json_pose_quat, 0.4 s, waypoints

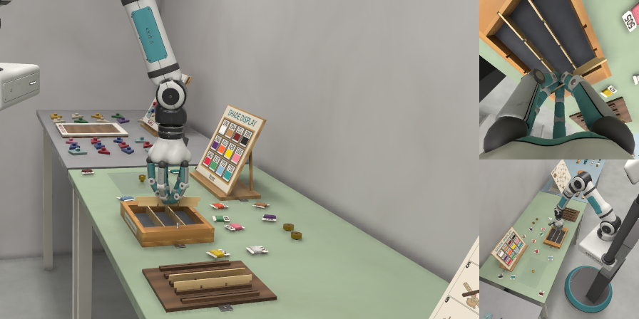R 522 20 952, -1 2 -100, 33 -94 -2, 12, tips 0 -11 146, 8 -2 149, 8 13 146, -8 13 146, -9 -2 147. Base. Camera 628 -1532 1394, 4 98 -21, 100 -3 6
{"arm": {"position": [0.522, 0.020, 0.952], "rotation": [0.009, -0.986, -0.169, 0.002], "gripper": 0.012, "thumb": [0.000, -0.011, 0.146], "index": [0.008, -0.002, 0.149], "middle": [0.008, 0.013, 0.146], "ring": [-0.008, 0.013, 0.146], "little": [-0.009, -0.002, 0.147]}, "base": [0.000, 0.000, 0.000]}

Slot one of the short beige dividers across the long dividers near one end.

{"arm": {"position": [0.495, 0.102, 0.939], "rotation": [0.017, -0.986, -0.169, 0.002], "gripper": 0.000, "thumb": [0.000, -0.007, 0.144], "index": [0.003, 0.002, 0.146], "middle": [0.007, 0.008, 0.144], "ring": [-0.007, 0.008, 0.144], "little": [-0.005, 0.001, 0.144]}}
